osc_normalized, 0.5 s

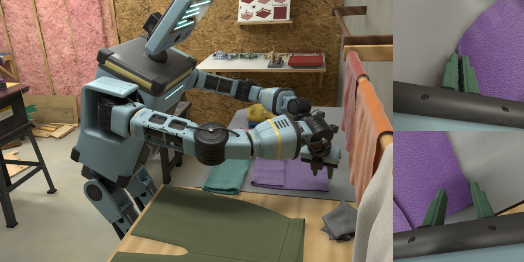R 691 -68 895, 11 45 -89, 97 -24 0, 37. L 672 132 859, 41 -52 -75, -79 -61 0, 5. Base. Camera 689 -1219 1512, -32 87 -38, 94 32 -7

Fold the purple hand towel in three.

[-0.017, 0.009, -0.022, -0.110, 0.006, 0.125, 0.32, 0.005, -0.001, 0.024, -0.008, -0.010, 0.001, 0.89, -0.002, 0.000, 0.000]
